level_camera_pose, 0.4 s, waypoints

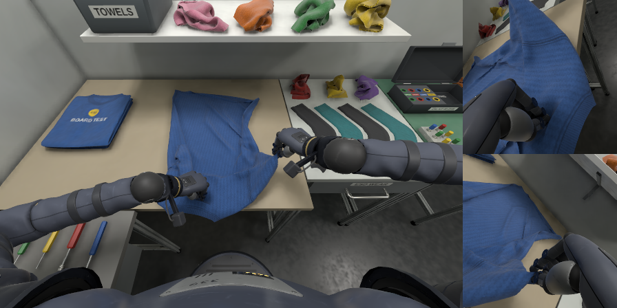R 148 456 330, -10 97 21, -41 -23 89, 0, tips 14 42 125, 23 54 127, 3 50 125, -13 47 122, -28 49 109. L -106 582 235, 0 100 0, -78 0 -62, 0, tips 13 -47 122, 21 -49 125, 2 -46 125, -13 -47 121, -28 -49 109. Base. Head 0 54. Camera 597, 0 81 58, 100 0 0
R537614333490597521459477589000t500500500i500500500m500500500r500500500l500500500 L474645309500600500422500438000t500500500i500500500m500500500r500500500l500500500 B500500500 E500500

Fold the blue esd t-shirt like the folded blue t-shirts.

R550625331494598517467483593000t506536480i496477489m502490494l500501500 L473646308500600500423500437000t507472484i497520490m503508496 B499500500
